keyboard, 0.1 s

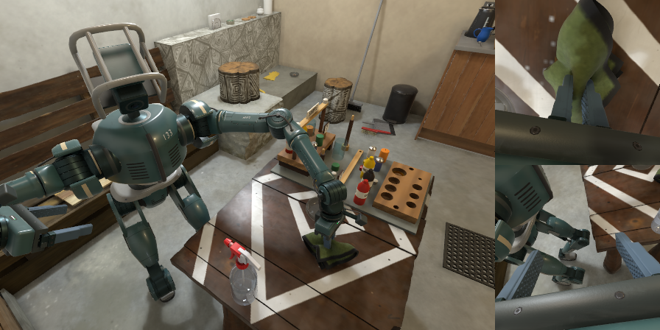R -395 444 374, 46 57 69, 83 0 -56, 92. L 244 730 504, 10 99 -9, -66 0 -75, 12. Base. Camera 784, -2 63 78, 100 3 0

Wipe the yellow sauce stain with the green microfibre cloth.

L> d1 f8 x6
